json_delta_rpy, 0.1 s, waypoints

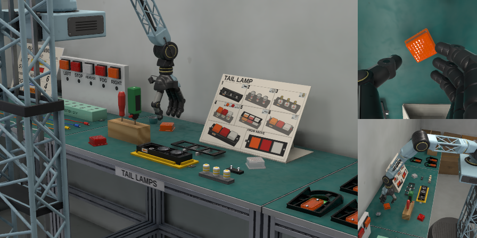R 756 188 78, 2 0 -100, 100 -1 2, 56, tips 0 -41 176, 30 39 178, 0 39 178, -30 39 178. Camera -1049 -1587 669, 71 67 -24, 69 -73 0

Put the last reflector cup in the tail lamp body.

{"arm": {"position": {"x": 38.5, "y": 105.0, "z": 0.0}, "rotation": {"roll": -0.1, "pitch": 0.1, "yaw": 0.2}, "thumb": {"thumb_x": 0.0, "thumb_y": -0.4, "thumb_z": 0.1}, "index": {"index_x": 0.0, "index_y": 0.3, "index_z": 0.7}, "middle": {"middle_x": 0.0, "middle_y": 0.3, "middle_z": 0.0}, "ring": {"ring_x": 0.0, "ring_y": 0.3, "ring_z": 0.7}}}
